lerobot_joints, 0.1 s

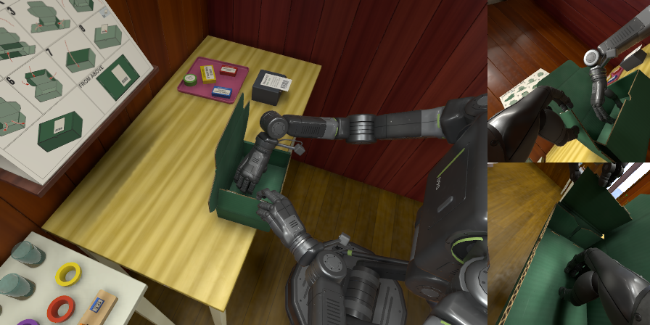R joints 49 9 -43 73 63 -76 -49, 512 18 19, 5 1 -100, 7 100 2, 29, tips 15 25 125, 21 69 125, 4 69 126, -12 69 121, -28 72 109. L joints 76 67 -111 137 139 49 -80, 425 140 155, 70 -25 -67, -53 44 -72, 38, tips 15 -22 124, 23 -74 125, 6 -77 125, -10 -41 67, -21 -39 60. Torso joints 288. Base. Camera 338 496 852, 24 -53 -81, -89 -46 4
{"right_j1.pos": 49.0, "right_j2.pos": 9.4, "right_j3.pos": -42.6, "right_j4.pos": 73.3, "right_j5.pos": 62.8, "right_j6.pos": -76.5, "right_j7.pos": -48.9, "right_grip.pos": 31, "right_thumb_x.pos": 15.1, "right_thumb_y.pos": 24.8, "right_thumb_z.pos": 124.9, "right_index_x.pos": 20.9, "right_index_y.pos": 69.2, "right_index_z.pos": 125.3, "right_middle_x.pos": 3.8, "right_middle_y.pos": 69.1, "right_middle_z.pos": 125.5, "right_ring_x.pos": -12.4, "right_ring_y.pos": 69.5, "right_ring_z.pos": 121.1, "right_little_x.pos": -27.5, "right_little_y.pos": 72.0, "right_little_z.pos": 109.2, "left_j1.pos": 75.9, "left_j2.pos": 67.4, "left_j3.pos": -110.8, "left_j4.pos": 136.9, "left_j5.pos": 138.8, "left_j6.pos": 48.8, "left_j7.pos": -80.1, "left_grip.pos": 40, "left_thumb_x.pos": 15.3, "left_thumb_y.pos": -22.1, "left_thumb_z.pos": 123.9, "left_index_x.pos": 23.4, "left_index_y.pos": -74.2, "left_index_z.pos": 125.4, "left_middle_x.pos": 6.4, "left_middle_y.pos": -76.5, "left_middle_z.pos": 125.0, "left_ring_x.pos": -9.5, "left_ring_y.pos": -40.5, "left_ring_z.pos": 66.6, "left_little_x.pos": -21.3, "left_little_y.pos": -39.2, "left_little_z.pos": 60.0, "t1.pos": 287.9, "forward.pos": 0.0, "left.pos": 0.0, "turn_left.pos": 0.0}

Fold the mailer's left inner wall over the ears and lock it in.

{"right_j1.pos": 48.0, "right_j2.pos": 9.4, "right_j3.pos": -42.4, "right_j4.pos": 72.4, "right_j5.pos": 63.2, "right_j6.pos": -75.5, "right_j7.pos": -50.3, "right_grip.pos": 30, "right_thumb_x.pos": 16.2, "right_thumb_y.pos": 24.8, "right_thumb_z.pos": 124.7, "right_index_x.pos": 20.9, "right_index_y.pos": 69.6, "right_index_z.pos": 125.5, "right_middle_x.pos": 3.8, "right_middle_y.pos": 69.3, "right_middle_z.pos": 125.6, "right_ring_x.pos": -12.4, "right_ring_y.pos": 69.5, "right_ring_z.pos": 121.1, "right_little_x.pos": -27.2, "right_little_y.pos": 71.2, "right_little_z.pos": 109.2, "left_j1.pos": 73.6, "left_j2.pos": 75.1, "left_j3.pos": -110.9, "left_j4.pos": 135.4, "left_j5.pos": 131.6, "left_j6.pos": 42.3, "left_j7.pos": -73.2, "left_grip.pos": 40, "left_thumb_x.pos": 15.2, "left_thumb_y.pos": -20.1, "left_thumb_z.pos": 123.9, "left_index_x.pos": 23.6, "left_index_y.pos": -74.6, "left_index_z.pos": 125.4, "left_middle_x.pos": 6.3, "left_middle_y.pos": -74.8, "left_middle_z.pos": 125.0, "left_ring_x.pos": -9.5, "left_ring_y.pos": -40.5, "left_ring_z.pos": 66.6, "left_little_x.pos": -21.1, "left_little_y.pos": -39.3, "left_little_z.pos": 60.2, "t1.pos": 287.2, "forward.pos": -0.1, "left.pos": 0.0, "turn_left.pos": 0.0}
